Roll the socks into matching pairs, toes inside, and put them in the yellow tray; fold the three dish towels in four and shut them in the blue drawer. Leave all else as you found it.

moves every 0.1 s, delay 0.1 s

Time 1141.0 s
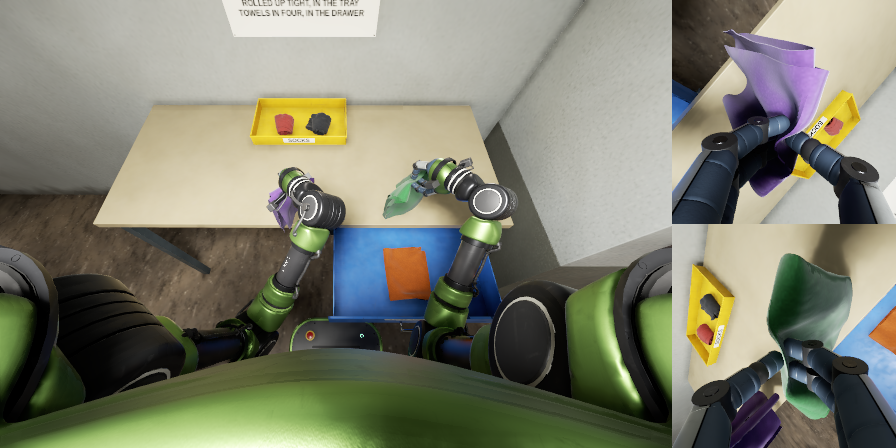C563 R557640356477581554551558436000t500492646i512507648m488509647e553655248 L467643349475582552443444560000t500509645i512496646m488496646e448654252 E500563

R547500492499512502500 L540502489498514502500
R547500492499512502500 L539502489498514502500
R546500492499512502500 L538503489498513502500
R545500492498512502500 L538503490499513502500
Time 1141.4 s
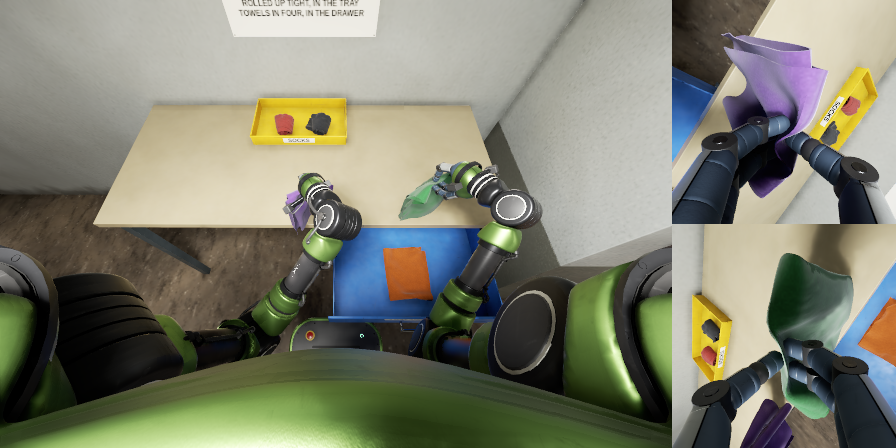C563 R571641354482581556541558430000t500492646i512507648m488509647e554655248 L480644346480582553454444569000t500509645i512496646m488496646e449654252 E500563

R543500492498512502500 L537503490499513502500
R542499492499512502500 L536503490499514503500
R540499493499512502500 L534503491499514503500
R539499493499512502500 L532503491499514503500
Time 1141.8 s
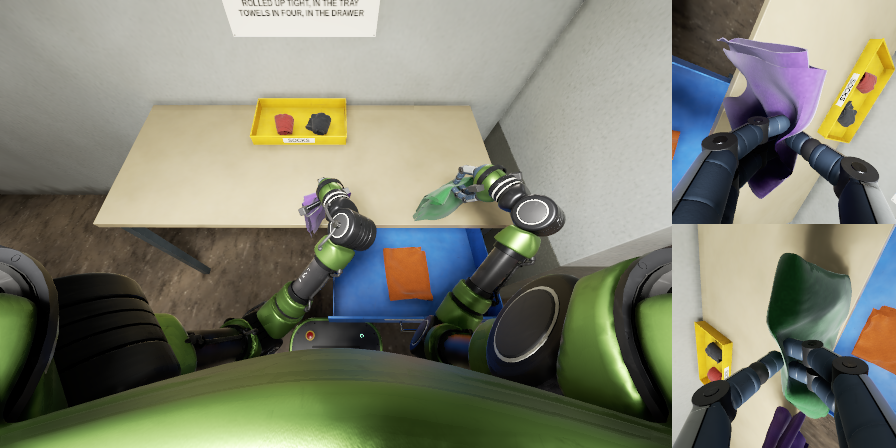C563 R585641352486581557530558424000t500492646i512507648m488509647e556655249 L492645344485582555465444575000t500509645i512496646m488496646e450654252 E500563

R537500493499511502500 L531503491499512502500
R536500493499510502500 L530503492499511501500
R534500494499509501500 L529504492499510501500
R533499494499508501500 L528505492499509501500
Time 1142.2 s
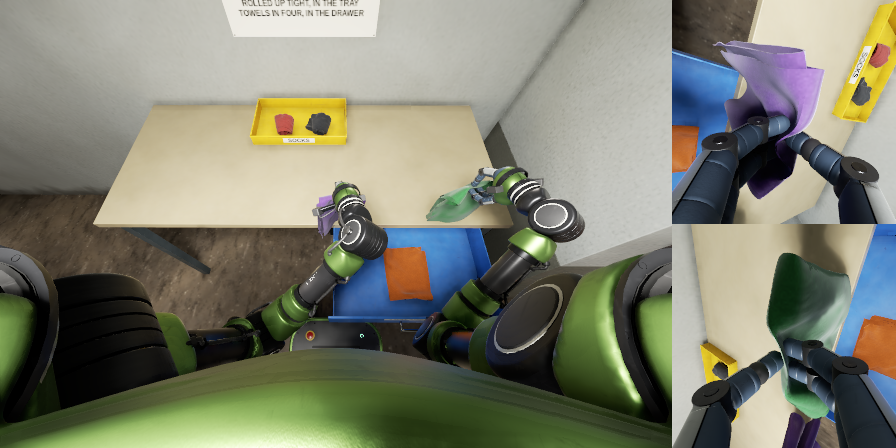C563 R598641350491581557520558421000t500492646i512507648m488509647e558654251 L502646341490583556478444580000t500509645i512496646m488496646e452654252 E500563

R531500494499508501500 L527505492499509502500
R531499494499508501500 L526506493499509502500
R529499494499508501500 L524506493499509502500
R528499495499508501500 L523507493500509501500
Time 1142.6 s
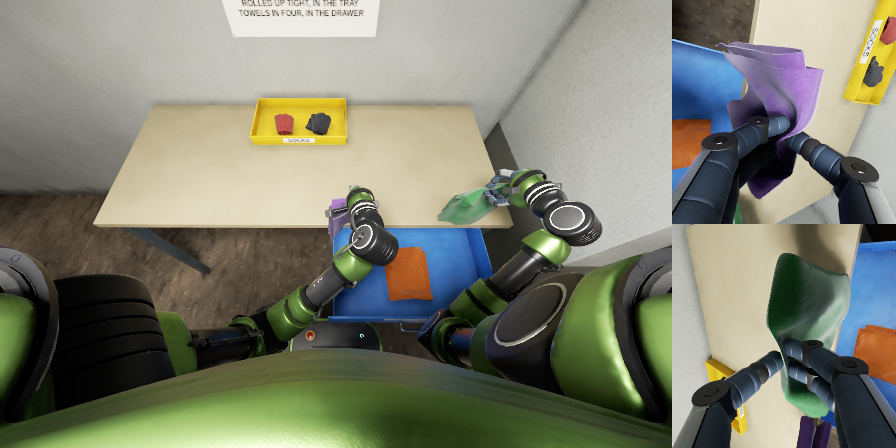C563 R608641348495582557512557419000t500492646i512507648m488509647e561654253 L511648339494583555487444582000t500509645i512496646m488496646e454654252 E500563

R526500495500508501500 L522507493500509501500
R524499495500508501500 L520507494500508501500
R519499496500507501500 L516506495499507501500
R515499497 L512504496499506501500
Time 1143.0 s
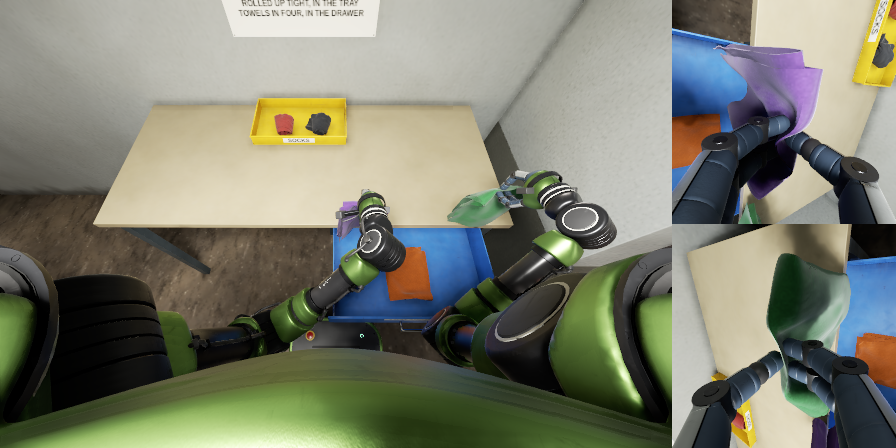C563 R617642347498582557504557418000t500492646i512507648m488509647e563653254 L518650338498583555495445583000t500509645i512496646m488496646e454653252 E500563

hold
R504499498500502500500 L503501498500502500500
R501499498500501500500
hold
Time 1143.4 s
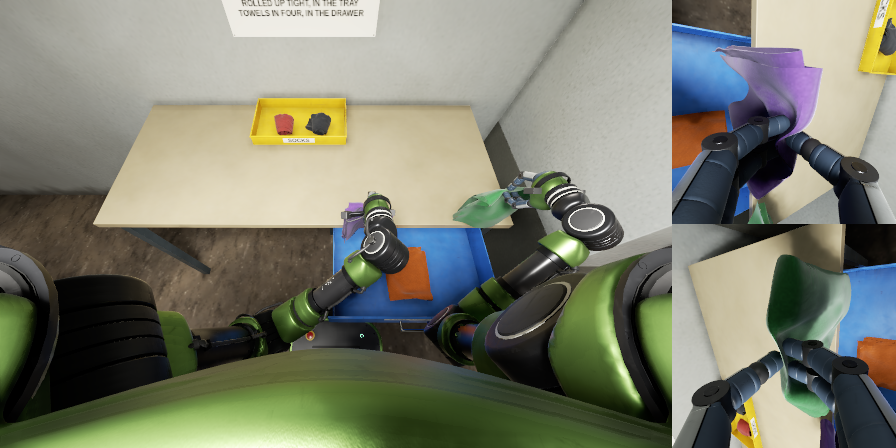C563 R621642347500582557500557418000t500492646i512507648m488509647e565653255 L521651337500584555500445584000t500509645i512496646m488496646e455653252 E500563

hold
hold
hold
hold
